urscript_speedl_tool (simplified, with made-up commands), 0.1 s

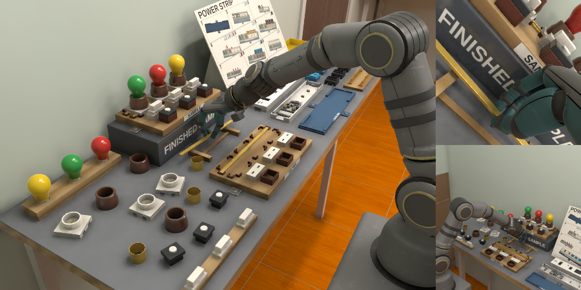R -18 547 898, -11 99 7, -84 -13 52, 4, tips 13 31 105, 20 49 106, 5 47 106. Base. Camera 578, 0 54 84, 100 0 0

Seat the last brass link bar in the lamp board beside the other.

speedl(in_tool([0.003, -0.181, -0.061, 0.00, 0.00, 0.00]), a=5)
rq_move(255)
set_thumb([0.000, 0.000, 0.000])
set_index([0.000, 0.000, 0.000])
set_middle([0.000, 0.000, 0.000])
set_base([0.000, 0.000, 0.00])
